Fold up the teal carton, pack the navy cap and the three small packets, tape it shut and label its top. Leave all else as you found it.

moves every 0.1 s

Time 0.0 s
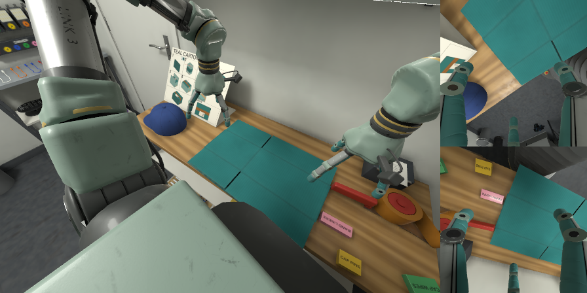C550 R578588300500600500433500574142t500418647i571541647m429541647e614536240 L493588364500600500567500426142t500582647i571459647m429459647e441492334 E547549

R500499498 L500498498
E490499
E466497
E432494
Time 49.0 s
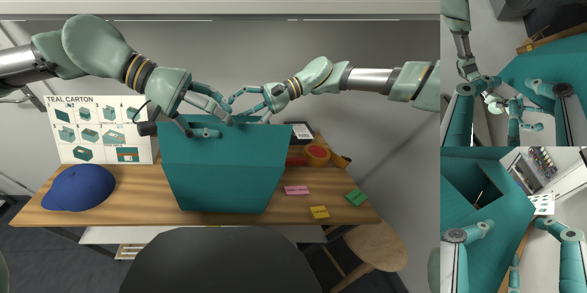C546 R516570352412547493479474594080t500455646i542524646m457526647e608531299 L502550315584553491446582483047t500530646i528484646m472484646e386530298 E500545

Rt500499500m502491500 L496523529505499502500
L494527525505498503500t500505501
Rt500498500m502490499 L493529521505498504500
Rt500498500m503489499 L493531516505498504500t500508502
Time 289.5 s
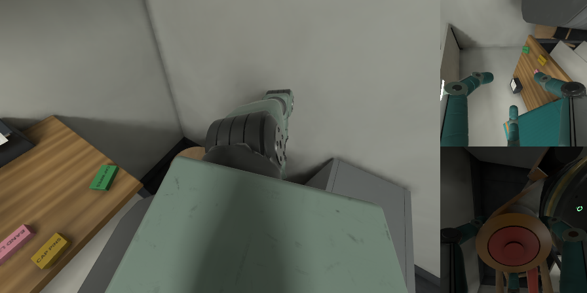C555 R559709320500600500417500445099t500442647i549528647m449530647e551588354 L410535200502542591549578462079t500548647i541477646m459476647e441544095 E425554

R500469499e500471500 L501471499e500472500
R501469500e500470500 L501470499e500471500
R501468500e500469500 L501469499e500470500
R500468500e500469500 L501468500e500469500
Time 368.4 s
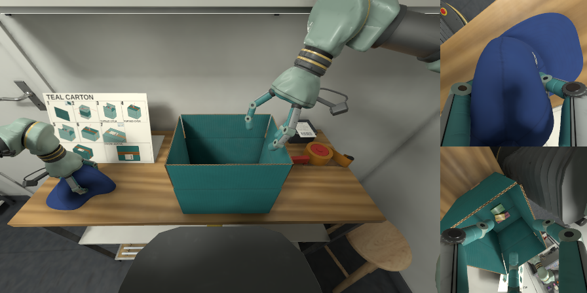C546 R531562320463591482418459460076t500454646i539523646m460523646e612523294 L373630331500600500400500501059t500546646i529483645m472483645e360550265 E500545

R536491498483532508500t500498500m498501500 Lt500492499
R534495500483531509500e533517473 Li497502501m503502501
R533499502482531509500i502501500e530518474 Lt500496500m501501501
R531504504481530510500 Li500500501m500500501
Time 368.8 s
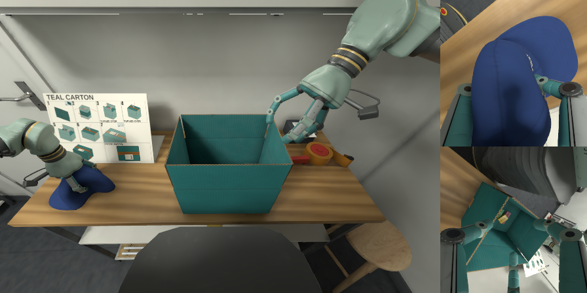C546 R541560320448583482415447498079t500452646i541524646m459524646e623529285 L373631331500600500400500501048t500540646i524486645m476486645e360550265 E500545

R530508505480529511500t500498500i502501500m498501500 Li501500501
R528513507479528513500
R527517509479527514500t500498500i502501500m498501500
R525522511478526515500 Lt500499500m499500500
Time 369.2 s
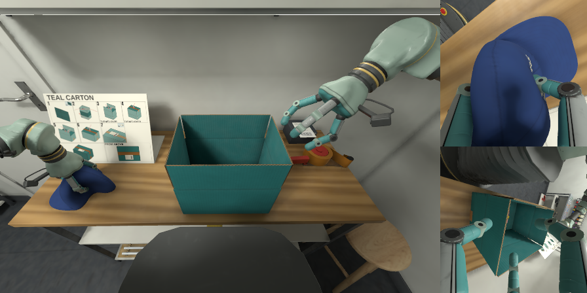C545 R548563321434573483426440531082t500451646i543524646m457525646e631537277 L373631331500600500400500501048t500539646i525485646m476485645e360550265 E500545

R524526512478526515500t500498500i502501500m498501500 Lm499500501
R523529513478526516500
R522530514478525516500t500498500i502501500m498501500
R521530514478524516500 Li501500500
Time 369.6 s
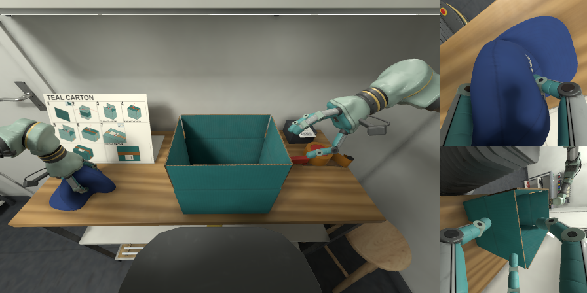C545 R555571326419557488450441563086t500449646i544525646m456525646e636547269 L373631331500600500400500501050t500540646i525485646m474485646e360550265 E500545

R519528513479523516500
R516523510483519513500
R512517507488514509500
R507509503493508505500
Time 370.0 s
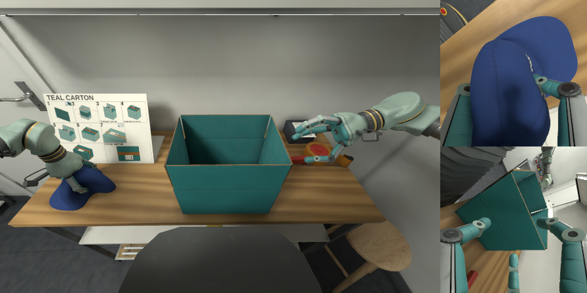C545 R561580330408540499478452585088t500448646i545526646m455526646e638553264 L373631331500600500400500501051t500540646i526485646m474485647e360550265 E500545

R503504501
hold
hold
hold
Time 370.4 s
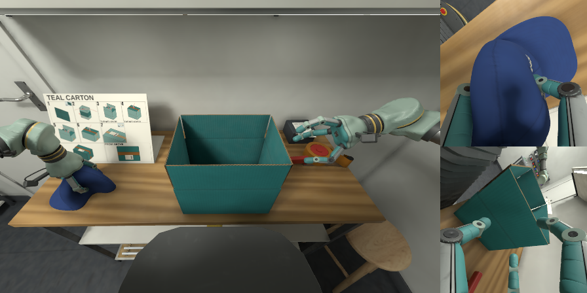C545 R562581331407538501482454587088t500448646i545526646m455526646e639554264 L373631331500600500400500501051t500540646i526485646m474485647e360550265 E500545

hold
hold
hold
R499498498
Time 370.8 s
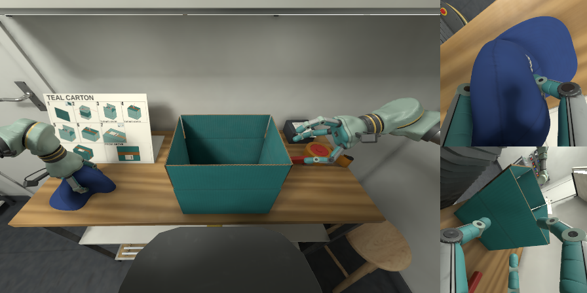C545 R562581331407538501482454587088t500448646i545526646m455526646e639554264 L373631331500600500400500501051t500540646i526485646m474485647e360550265 E500545

hold
hold
hold
L500494499
L500488499
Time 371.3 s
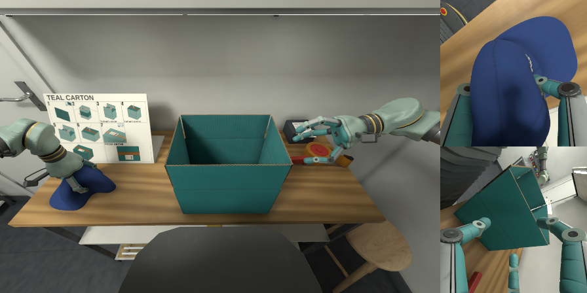C545 R561581331407538501482454587088t500448646i545526646m455526646e639554263 L373631331500600500400500501051t500540646i526485646m474485647e360550265 E500545

L501478499
L503468499
L513456499
L525446500500501500500
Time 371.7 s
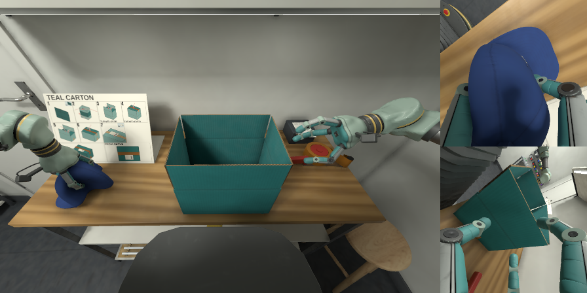C545 R561581331407538501482454587088t500448646i545526646m455526646e639554263 L374623331500600500400500501051t500540646i526485646m474485647e360548263 E500545

L538438501
L546434502
L550432502500501500500
L551432501e514466519
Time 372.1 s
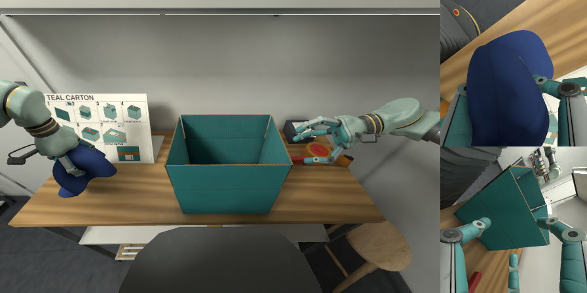C545 R561581331407538501482454587088t500448646i545526646m455526646e639554263 L386603332500600500400500502051t500540646i526485646m474485647e361541266 E500545

L552433501500502500500
L553435500
L555436500
L557438499
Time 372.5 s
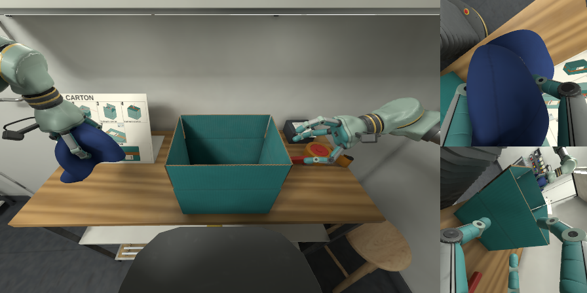C545 R561581331407538501482454587088t500448646i545526646m455526646e639554263 L400585333500600501400500504051t500540646i526485646m474485647e367530272 E500545

L559439499499501500500
L560440498
L561442498500501500500
L562446498500501500500
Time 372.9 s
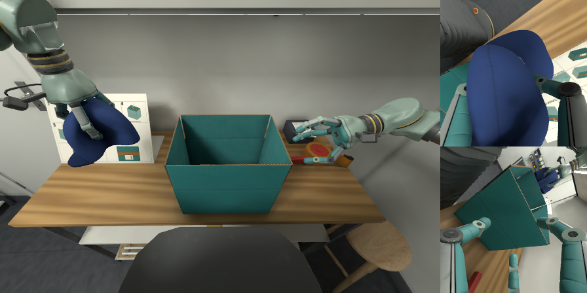C546 R561581331407538501482454587088t500448646i545526646m455526646e639554263 L419567332500600500400500505051t500540646i526485646m474485647e376518279 E500545

L566457498
L571468498500501499500e546472530
L576482499
L580491499
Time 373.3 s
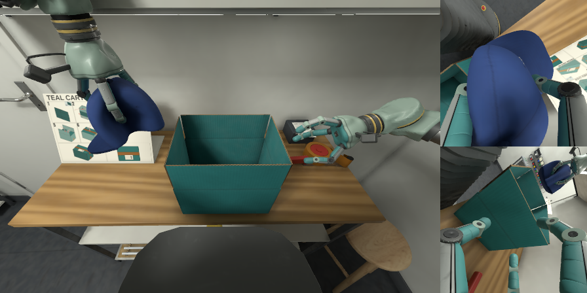C545 R561581331407538501482454587088t500448646i545526646m455526646e639554263 L443553332500600500400500506051t500540646i526485646m474485647e390508288 E500545

L582496499
L583498498
L583499498
L583499497
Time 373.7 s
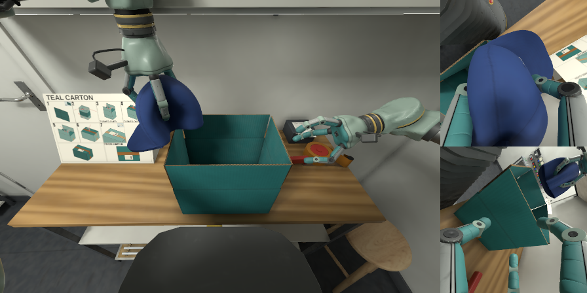C546 R561581331407538501482454587088t500448646i545526646m455526646e638554263 L469552332499600500400499506051t500540646i526485646m474485647e407505299 E500545

L583499498
L582500497
L577504498
L571511498
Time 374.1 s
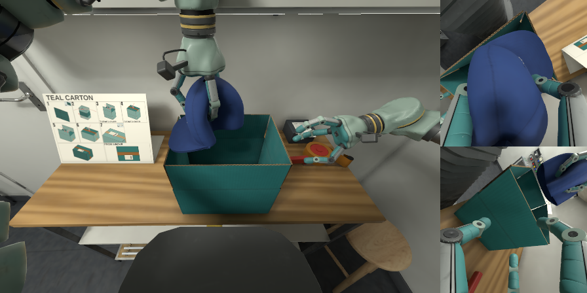C546 R561581331407538501482454587088t500448646i545526646m455526646e638554263 L491552331499600500400499506051t500540646i526485646m474485647e429503306 E500545

L557524498
L543537498
L529547499
L520553499
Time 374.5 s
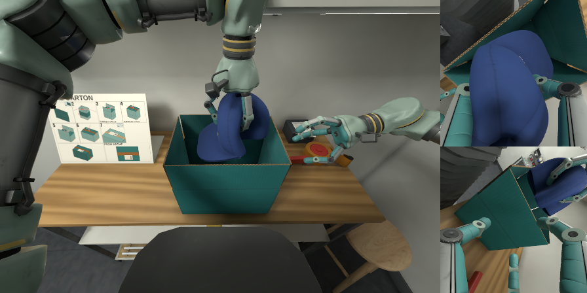C546 R561581331407538501482454587088t500448646i545526646m455526646e638554263 L510562331500600500400500506051t500540646i526485646m474485647e443509311 E500545

L512557499
L506559498
L502560498
L500560498
